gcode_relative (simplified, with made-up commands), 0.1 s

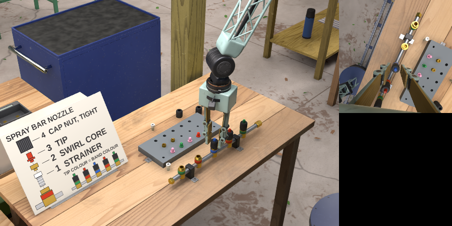R 768 191 109, 0 0 -100, 89 -46 0, 39. Base. Camera 890 1667 1248, 3 -82 -57, -100 -4 0

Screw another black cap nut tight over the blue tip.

G91 G1 X-0.5 Y0.0 Z0.4 A0.0 B0.0 C8.8 S39.4
